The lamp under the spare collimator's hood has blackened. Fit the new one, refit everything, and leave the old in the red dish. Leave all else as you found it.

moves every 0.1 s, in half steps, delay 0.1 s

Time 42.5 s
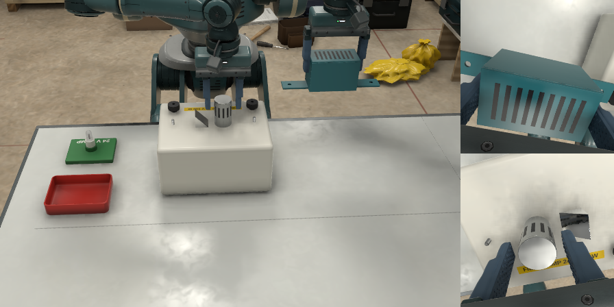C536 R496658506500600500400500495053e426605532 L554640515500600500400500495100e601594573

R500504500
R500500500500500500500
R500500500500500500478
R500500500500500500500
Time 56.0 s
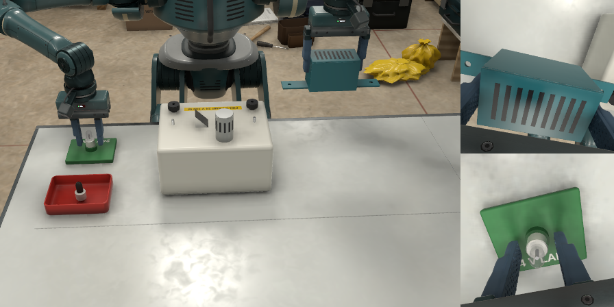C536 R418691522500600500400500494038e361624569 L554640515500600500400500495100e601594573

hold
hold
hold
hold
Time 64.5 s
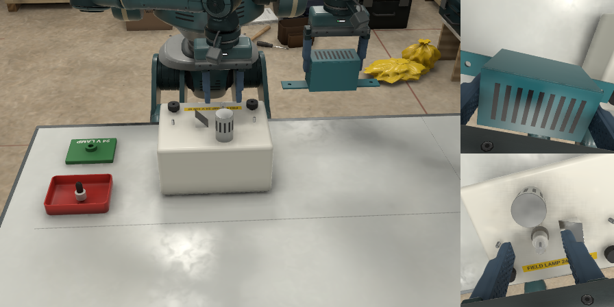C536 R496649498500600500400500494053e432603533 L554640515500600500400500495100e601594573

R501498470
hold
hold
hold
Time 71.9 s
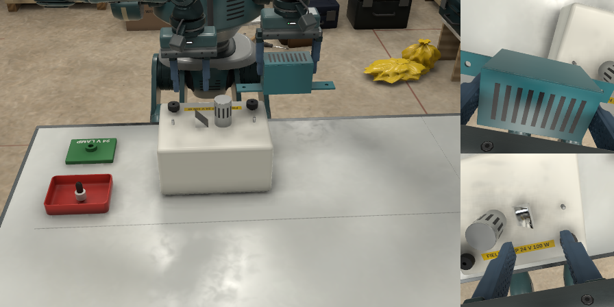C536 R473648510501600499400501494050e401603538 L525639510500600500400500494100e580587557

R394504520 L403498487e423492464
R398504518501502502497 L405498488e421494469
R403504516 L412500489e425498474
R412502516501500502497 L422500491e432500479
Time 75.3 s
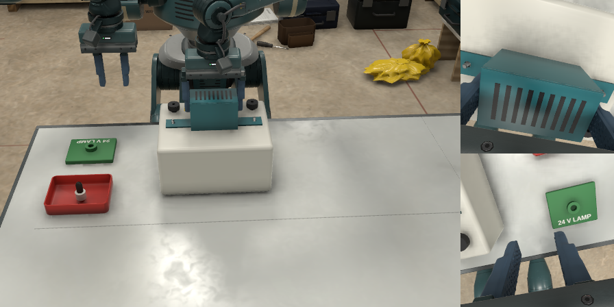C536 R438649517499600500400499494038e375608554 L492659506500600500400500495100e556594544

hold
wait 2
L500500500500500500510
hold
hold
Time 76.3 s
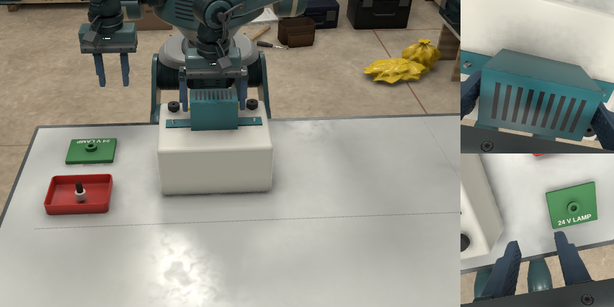C536 R438649517499600500400499494038e375608554 L492657506500600500400500495110e556593545

L520436513
L530450521
L535476525e536480520
R509502500 L535496525500500500491e537486517
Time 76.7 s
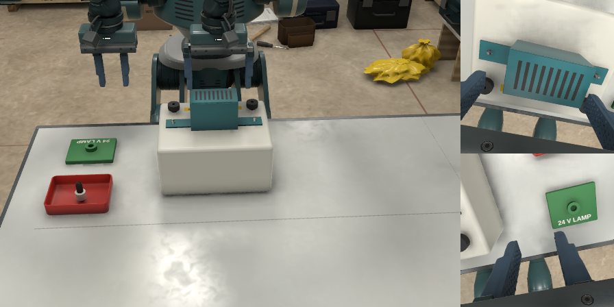C536 R438649517499600500400499494038e375608554 L497645509500600500400500495110e562588549

R528504502 L534502524e536494516
R550508502 L533502522502500499477
R571510504 L533502522
R583510506 L531502523500500500477
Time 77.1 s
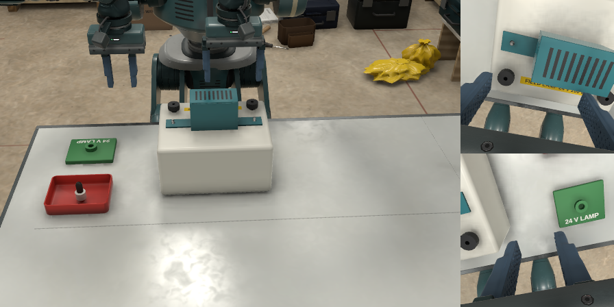C536 R445650517499600500400499494038e381606549 L504645515500600500400500495088e570587552

R589512506 L531504523
R582516505500500500497e562488463 L530506521500498500477
R569522504499500498497 L526512516
R546524504 L520526513502500499480
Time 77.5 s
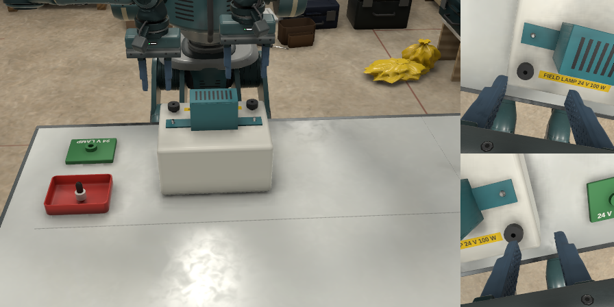C536 R464653518499600500400499494035e395605541 L511646519500600500400500494056e577587555

R521526503 L513548509
R504522500 L507556505500500500491e511516495
L502550504e504514494
L500532500e502510495
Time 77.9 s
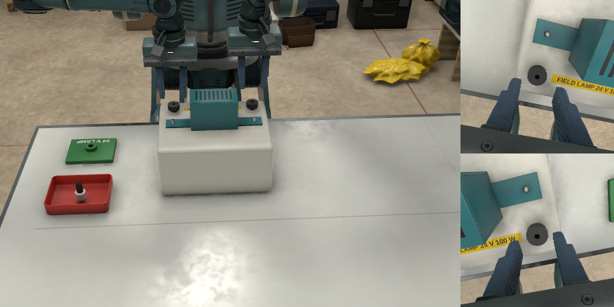C536 R468658519499600500400499494035e397606539 L513656521500600500400500494036e579591554

L500514500
L500504500
hold
hold
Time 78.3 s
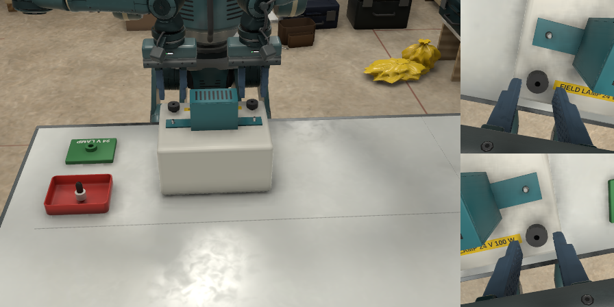C536 R468658519500600500400500494035e397606539 L513659521500600500400500494036e579592554

R500518500 L500516500
R503534501 L500532500
R503536501 L501534502
R501526502 L501526502501500502500
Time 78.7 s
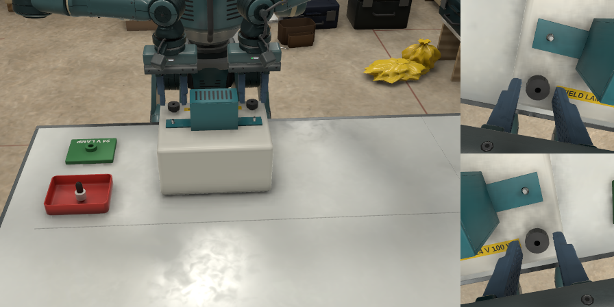C536 R468664519499600500400499494035e397609538 L513664521500600500400500494036e580594553

L500514500
R500504500
hold
R500500500500500500483 L500500500500500500483
R500500500
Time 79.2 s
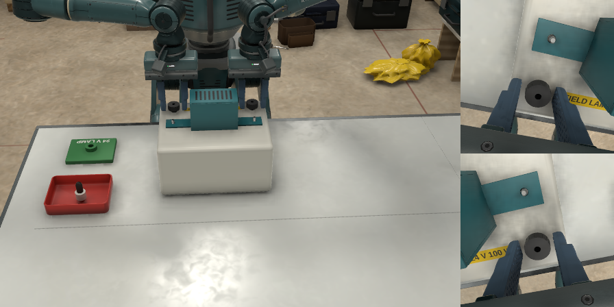C536 R468665519500600500400500494035e396610538 L513666521500600500400500494036e580595552

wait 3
R500500500500500500492
L500500500500500500492
hold
hold
R500474496 L501474497
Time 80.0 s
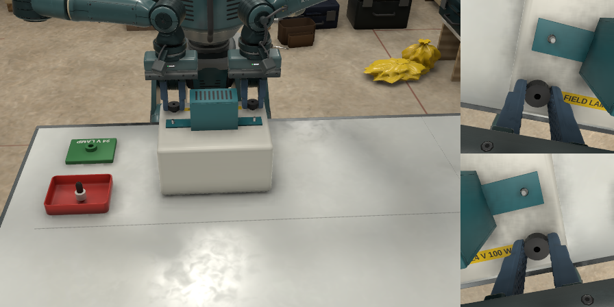C536 R468665519500600500400500494025e396610538 L513666521500600500400500494025e580595552

R501450488 L501450488
R501450462 L501450462e486482502
R502466435 L502464435
R503480437 L503478437
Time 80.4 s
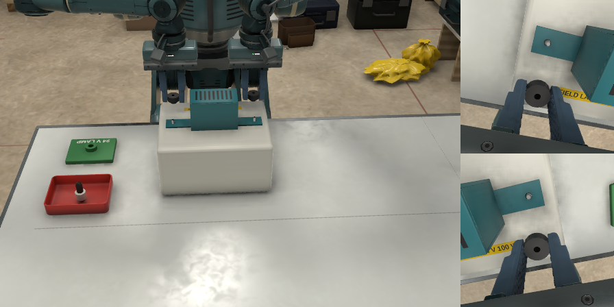C536 R468657513500600500400500494025e399607538 L514657515499600500400500494025e577592552

R501488457500500500500 L501488457
R501494479 L501494479
hold
hold
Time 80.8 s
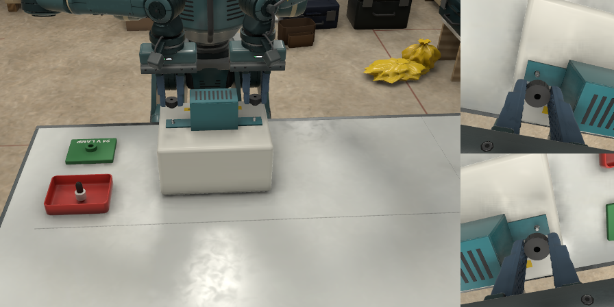C536 R469654505500600500400500494025e402607537 L514655507500600501400500494025e575593551

hold
R500520500 L500520500
R500540500e496514497 L500540500
R500540500e497508499 L500540500
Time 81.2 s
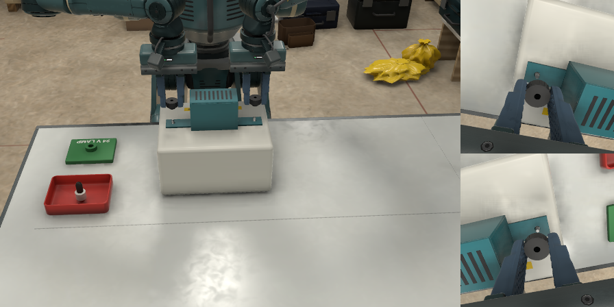C536 R469657505500600500400500494025e402608536 L514658507500600500400500494025e575595550

R500528500e497508499 L500528500
R500520500 L500520500
R500516500 L500516500
R500512500 L500510500
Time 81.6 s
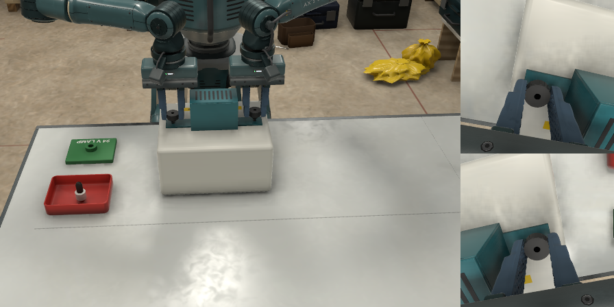C536 R469663505500600500400500494025e401610536 L514664507500600500400500494025e575597549

hold
hold
R500506500500544500500 L500502500499546498500e502504499
R500506500500588500500 L500504500499590498500
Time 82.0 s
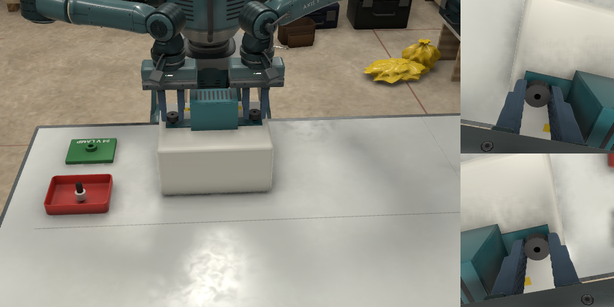C536 R469663505500600500400500507025e401610536 L514664507500600500400500507025e575597549

R500506500502606499500 L500502500500606500500e505516496
R500506500502608499500 L500502500500608500500
R500506500500608500500 L500502500499608498500
R500506500500608500500e502486504 L500502500499606498500e505514496
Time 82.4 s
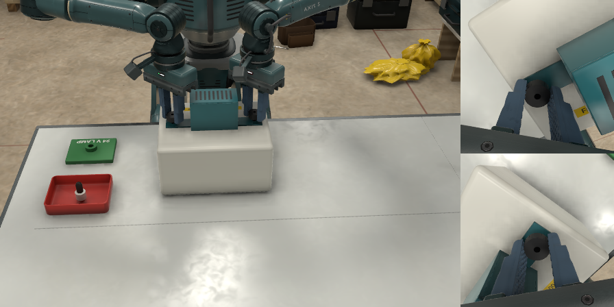C536 R469663505500600500435500576025e402608536 L514664507500600500436500576025e577602548

R500506500500608500500 L500502500499608498500
R500506500500606500500 L498502501499606498500e504512498
R500506500500608500500 L498502501500606500500
R498506501500608500500e502484504 L498502501500606500500e504514498
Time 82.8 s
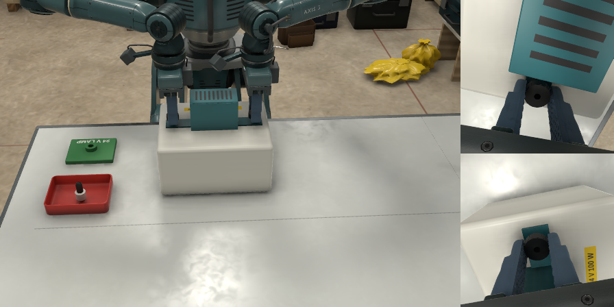C536 R469663505500600500510500599025e402605537 L514664507500600500510500599025e577605547

R498506501500608500500 L498502501498608501500
R498506501500608500500 L499502503498608501500e504512498
R498506501500606500500 L499502503500606500500
R498506501500606500500 L499502503500606500500
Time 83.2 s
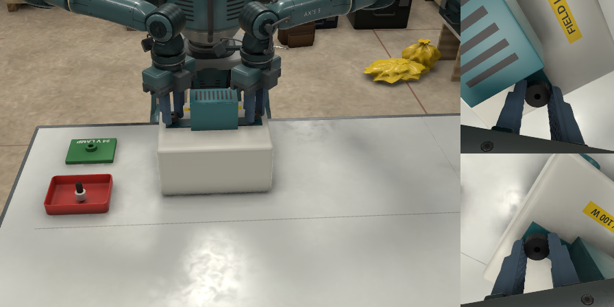C536 R469663505500600500579500561025e403602538 L514664507500600500580500561025e578607546

R498506501500606500500e504480505 L499502503500606500500e502510499
R499506503500606500500 L499502503500606500500
R501506502500608500500 L499502503500606500500
R501506502500608500500 L499502503500606500500e502508499
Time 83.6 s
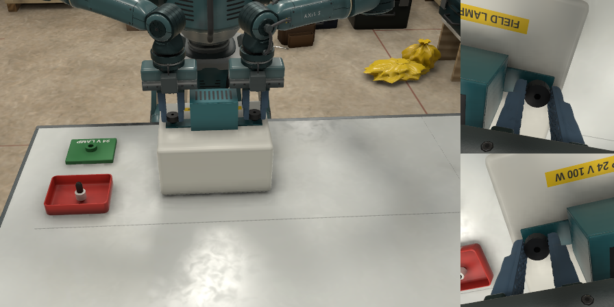C536 R469663505500600499599500486025e404597539 L514664507500600500599500485025e578610546

R501506502500608500500 L499502503500608500500
R501504502502600499500e510480506 L501502502499600498500
R501504502502564499500 L501502502500562500500
R501504502500524500500 L501502502500522500500
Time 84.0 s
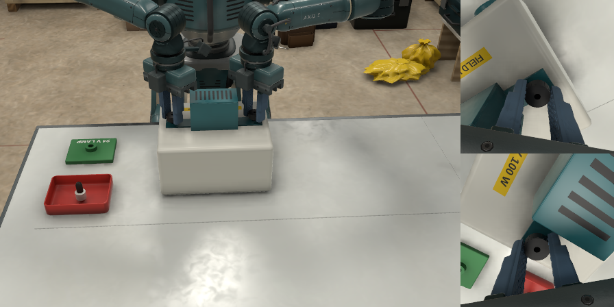C536 R469663505500600500569500428025e405594540 L514665507500600500569500427025e578612546

hold
hold
R500500500 L500500500500500500500
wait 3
R500502500500464500510 L501500502500456500510
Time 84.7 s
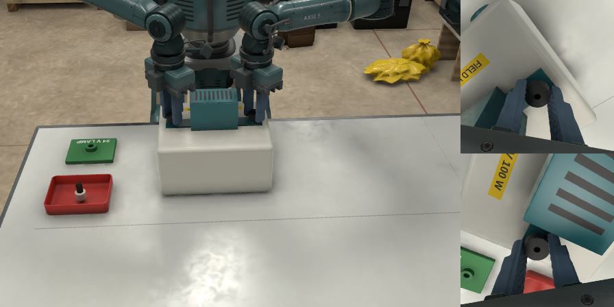C536 R469663505500600500568500426025e405594541 L514665507500600500567500426025e578612546

R503504501500426500508 L501502502500412500508
R501504502500416500500 L501502502500398500500e502488504
R500502500500414500500 L500500500500396500500
R500500500500414500500 L500498500500398500500
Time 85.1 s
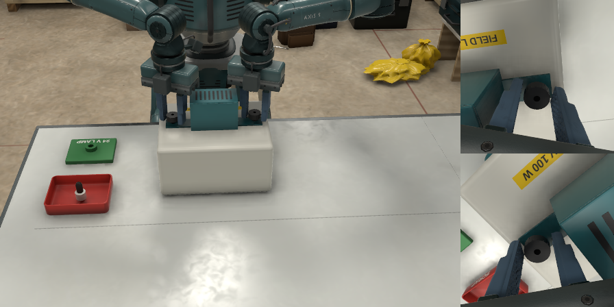C536 R469664505500600500597500477033e404597539 L514665507500600500599500488033e578610546

R500500500500414500500 L500500500500396500500e499488503
R500498500500414500500 L500500500500396500500
R500498500500414500500 L500500500501398502500e499488503
R500500500500414500500 L500502500501398502500
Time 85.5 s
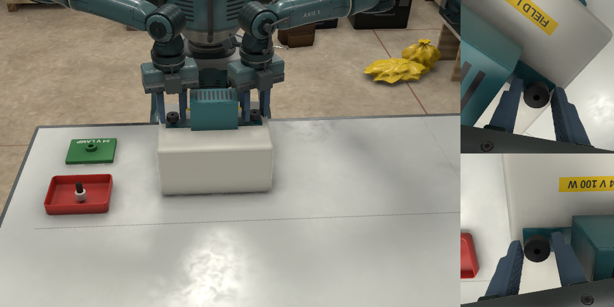C536 R469664505500600500591500541033e403601538 L514665508500600500579500562033e578608546

R500500500500414500500 L500500500500396500500
R500502500500414500500e499508498 L500500500500396500500e496484502
R502500499500414500500 L500500500500398500500
R500500500500414500500 L500498500500398500500
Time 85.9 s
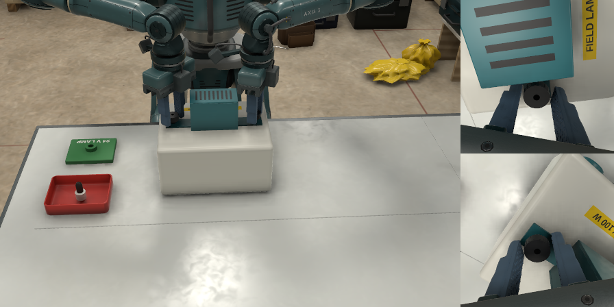C536 R469664505500600500547500588033e402603538 L514665507500600500512500599033e578605547

R500500500500416500500 L500500500501398502500e497484504
R500500500500416500500 L500500500501398502500
R500500500500414500500 L500500500500398500500
R500500500500412500500 L500500500500396500500e493484503
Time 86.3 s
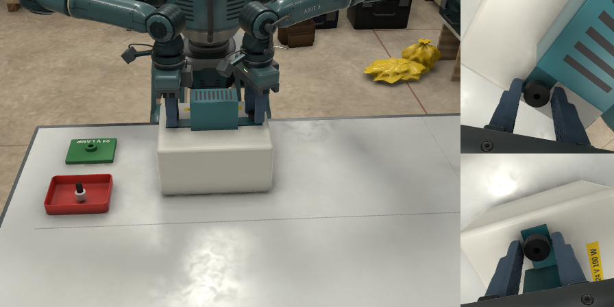C536 R469664505500600500484500599033e402606537 L514665507500600500439500579033e577602548

R500500500500414500500 L500500500501396502500
R500498500500414500500 L500498500501396502500
R500500500500414500500e499504498 L500500500500398500500e494480505
R500500500500414500500 L498500501500398500500
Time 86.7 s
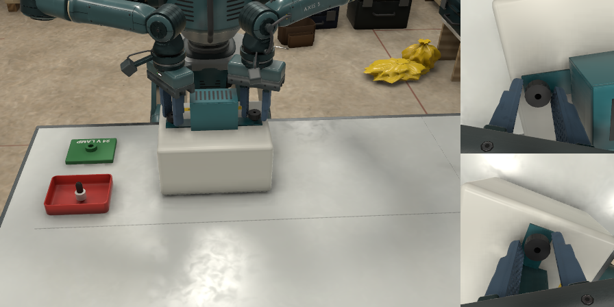C536 R469664505500600500427500568033e401608536 L514665507500600500401500513033e576599549

R498500501500414500500 L500498500500396500500
R500500500500416500500 L500500500501398502500e492480506
R500500500500414500500 L500500500501398502500
R500500500500414500500 L500498500500396500500
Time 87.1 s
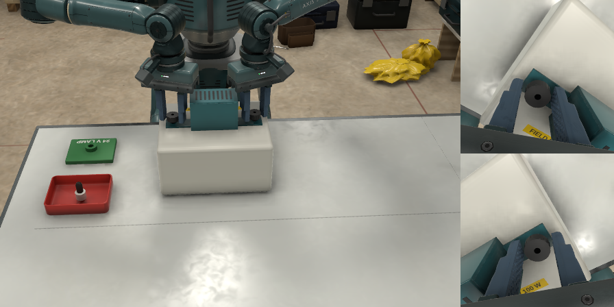C536 R469664505500600500401500510033e401611536 L514664508500600500420500440033e574594550

R500500500500414500500 L500500500500396500500e489478505
R500500500500414500500 L500500500500398500500
R500500500498414501500 L500500500501398502500e488476508
R500500500498414501500 L500500500501398502500
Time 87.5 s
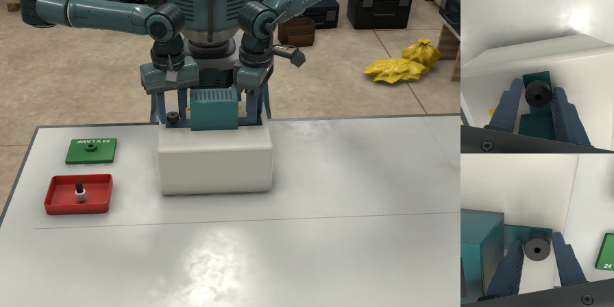C536 R469664505500600500415500447033e401612536 L514664507500600500486500401033e572590551

R500500500500428500486 L500498500500412500486
R500500500500496500500e501492502 L500500500500486500500
R500500500500570500500 L500500500500566500500e507512497
R500500500500604500500 L500500500500604500500
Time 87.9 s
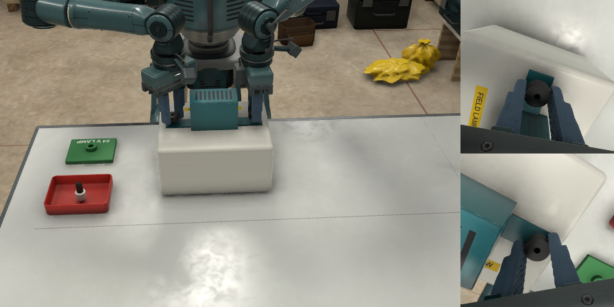C536 R469664505500600500417500444025e401612536 L514664507500600500499500400025e571589552

R500500500500608500500 L500500500500610500500
R500500500500608500492 L500500500500610500492e513522494
R500500500500610500500 L501500502499608498500
R500500500500608500500 L501500502499608498500
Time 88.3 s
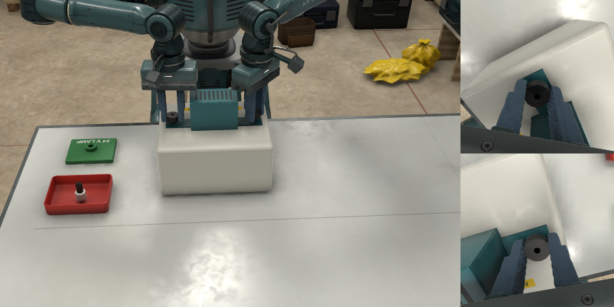C536 R469664505500600500402500522025e401610536 L514664507500600500426500433025e574594550

R500500500500610500500e502484504 L501500502500610500500e508520494
R500500500500610500500 L501500502500610500500
R500500500500610500500 L501500502500610500500
R500500500500608500500 L501500502500608500500e506518495
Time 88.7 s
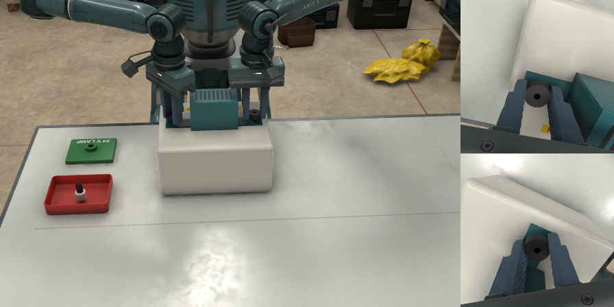C536 R469664505500600500451500587025e402607537 L514664507500600500400500510025e576599548

R500500500500608500500 L501500502499610498500
R500498500500610500500 L501500502499610498500e505514497
R500498500500610500500e503482505 L501500502500608500500
R500498500499610498500 L501500502499610498500
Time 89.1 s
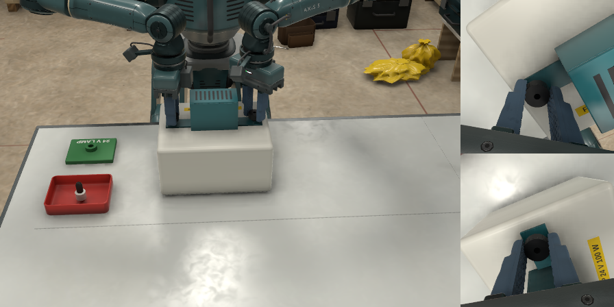C536 R469664505500600500531500595025e402604537 L514664507500600500440500580025e577602548

R500498500500608500500 L501500502499608498500e503512496
R500498500500608500500 L501500502499608498500
R500498500500610500500 L501500502499610498500e504512498
R500498500500608500500e505478506 L501500502499610498500
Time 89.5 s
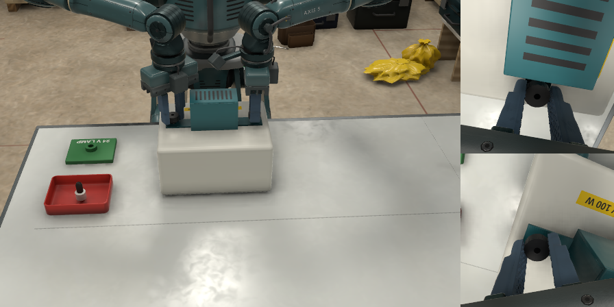C536 R469664505500600500591500542025e403601538 L514664507500600500518500598025e577606547

R500498500500610500500 L501500502497610499500
R500498500500608500500 L501500502498608501500
R500498500500610500500 L501500502500610500500e501512497
R500498500500608500500 L500500500500608500500
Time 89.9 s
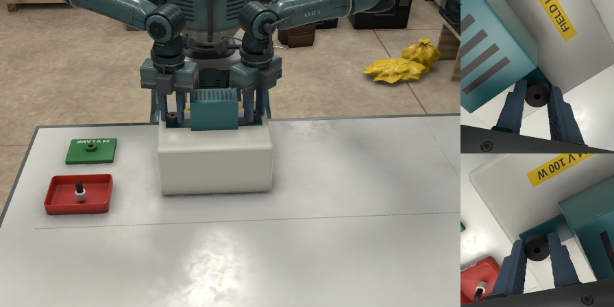C536 R469664505500600500592500461025e404597539 L514664507500600500585500553025e578609546

R500498500498610501500e509476509 L500500500500610500500e502508499
R500498500498610501500 L500500500500610500500
R500498500500608500500 L500500500498608501500
R500498500500608500500 L500500500498608501500e502506499
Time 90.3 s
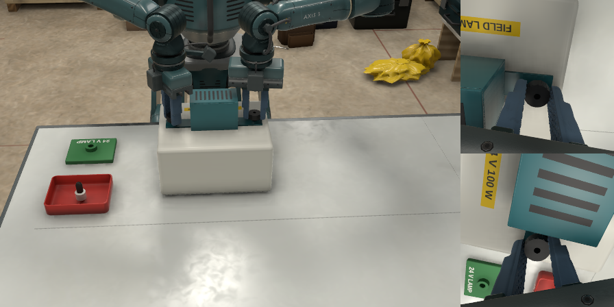C536 R469664505500600500534500406025e406592541 L514664507500600500596500473025e578611546

R500498500500602500500 L500500500499602498500
R500498500499562498500 L500500500500562500500
L500500500500522500500
R500498500500504500500
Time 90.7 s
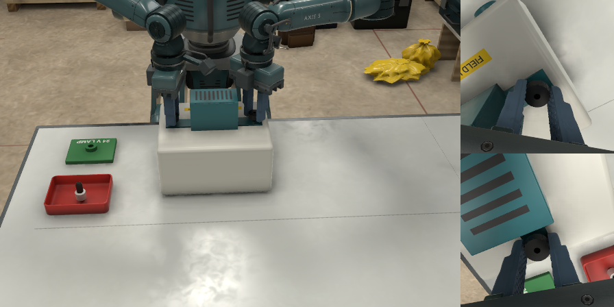C536 R469664505500600500486500401025e407589542 L514664507500600500572500431025e578612546

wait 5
R500496500
hold
hold
R500496500498454501510e497502499 L500500500500454500510
R500496500500408500508 L500500500500408500508
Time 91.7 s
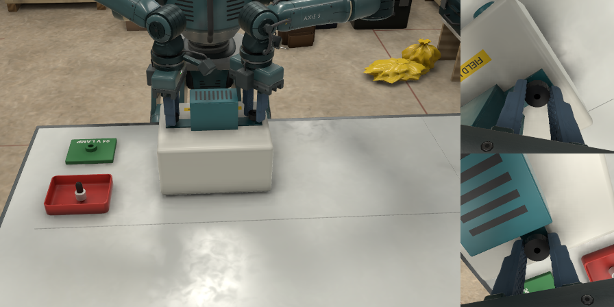C536 R469663505500600499499499400031e407590542 L514664507500600500581500442027e578612546

R500500500500394500500 L500500500500394500500e499488503
R500502500500392500500 L500502500500390500500
R501502502501390502500 L501500502500390500500
R500500500500392500500 L501500502500392500500e499486503
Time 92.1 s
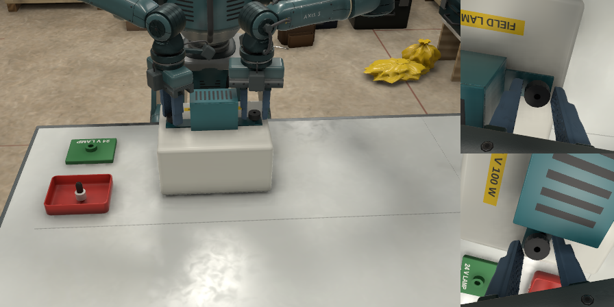C536 R469663505500600500573500431033e405595540 L514665507500600500598500520033e578610546

R500500500500392500500 L500500500500392500500
R501500502500390500500 L498500501500390500500
R500502500500392500500e496514495 L500500500501392502500e497486504
R500500500500390500500 L500500500501390502500
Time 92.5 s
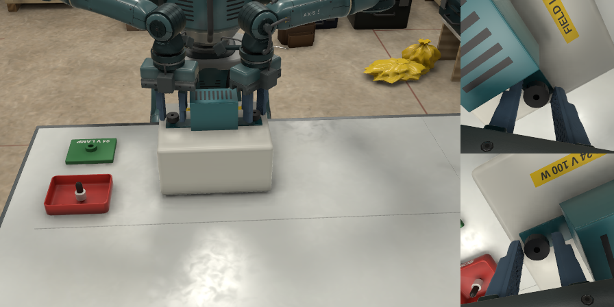C536 R469664505500600500600500507033e403599539 L514665507500600500552500586033e578607547

R500500500500392500500 L500498500500392500500
R500502500500392500500 L500500500500392500500e495484503
R500500500500392500500 L500500500500392500500
R500498500500392500500 L500500500501392502500
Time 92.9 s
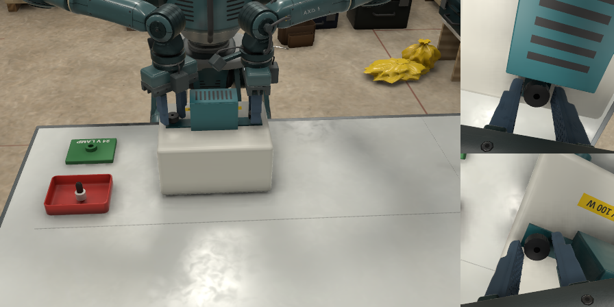C536 R469663505500600500562500578033e402603538 L514665507500600500472500596033e577604547

R500500500500392500500e498510496 L500500500501392502500e495482504
R500502500500390500500 L502500499500390500500
R500500500500392500500 L500500500500392500500
R500500500500390500500 L500500500501390502500e493482503
